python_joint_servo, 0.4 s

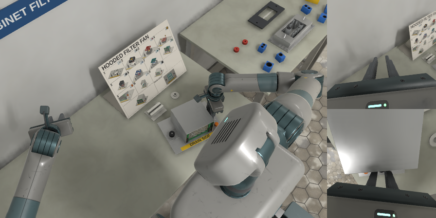R joints 1 63 -28 119 -127 82 -20, 379 -431 22, 0 0 -100, 85 -52 0, 23. L joints 52 39 -51 117 -138 73 34, 696 126 305, 65 -35 -67, -48 -88 0, 30. Torso joints 922. Camera 16 247 1273, 37 -37 -85, -72 -70 -1
right.servo_j([0.015, 1.097, -0.492, 2.070, -2.218, 1.436, -0.352])
right.gripper.move(0.023)
left.servo_j([0.904, 0.673, -0.884, 2.047, -2.415, 1.278, 0.588])
left.gripper.move(0.030)
torso.move(0.922)

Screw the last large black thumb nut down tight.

right.servo_j([0.008, 1.084, -0.473, 2.065, -2.221, 1.448, -0.259])
right.gripper.move(0.038)
left.servo_j([0.904, 0.673, -0.884, 2.045, -2.415, 1.277, 0.587])
